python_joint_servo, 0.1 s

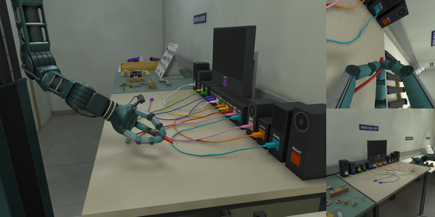R joints 35 -6 88 54 -59 0, 500 -151 934, 90 -30 -33, -10 -86 51, 2, tips 0 -9 153, 10 5 154, -6 4 152. Torso joints 824. Base. Camera 589 -759 1210, -12 95 -30, 99 11 -3
arm.servo_j([0.607, -0.113, 1.537, 0.943, -1.032, -0.007])
arm.gripper.move(0.002)
arm.move_thumb(0.000, -0.009, 0.153)
arm.move_index(0.010, 0.005, 0.154)
arm.move_middle(-0.006, 0.004, 0.152)
torso.move(0.824)
base.move(0.000, 0.000, 0.000)

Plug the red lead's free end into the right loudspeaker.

arm.servo_j([0.607, -0.112, 1.537, 0.941, -1.032, -0.005])
arm.gripper.move(0.000)
arm.move_thumb(0.000, -0.004, 0.150)
arm.move_index(0.002, 0.001, 0.150)
arm.move_middle(-0.005, 0.003, 0.151)
base.move(0.057, 0.000, -0.001)
